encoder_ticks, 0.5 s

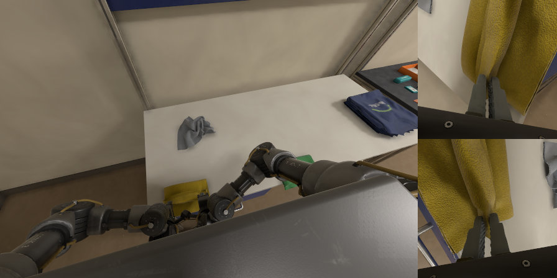R joints 43 8 -121 108 -19 -103 50, 312 -36 869, 69 -1 -72, 72 -2 69, 9. L joints 36 19 -106 113 -66 -105 80, 315 116 868, 70 -2 -72, -72 1 -70, 6. Torso joints 918. Base. Head -14 54. Camera 121 -18 1604, 56 -14 -81, -25 -97 0
2540,2136,672,3279,1837,874,2617,9,2458,2267,844,3337,1293,858,2960,6,918,0,0,2048,1886,2667

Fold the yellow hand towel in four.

2536,2123,648,3267,1836,865,2641,8,2454,2259,820,3327,1290,842,2986,7,918,0,0,2048,1885,2667
